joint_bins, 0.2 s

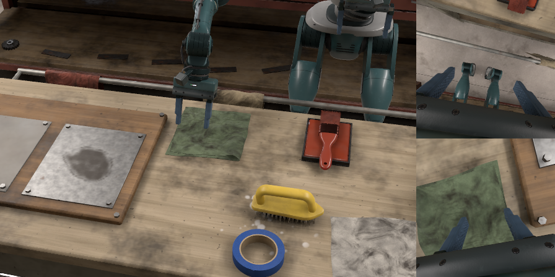R joints 88 39 -88 47 83 -67 10, 684 -390 890, 39 -3 -92, -2 -100 2, 67. L joints 113 18 -86 92 -68 100 -104, 416 25 1057, 0 0 -100, 0 -100 0, 110. Torso joints 316. Camera 1872 -55 1902, -73 -18 -66, -22 98 -2

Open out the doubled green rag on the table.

127 128 128 129 127 130 129 155 128 128 128 128 128 128 128 255 128
